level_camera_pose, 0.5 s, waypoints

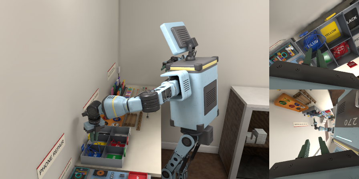R 277 519 1884, -53 20 -83, 85 9 -52, 31. L -217 737 1105, -7 99 8, 78 0 62, 17. Base. Camera 872, 1 35 93, 100 -3 0
R569630721447520417585509448031 L446684526493599508578500562017 B500500500

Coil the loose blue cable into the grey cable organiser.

L446692528497600504590501544058
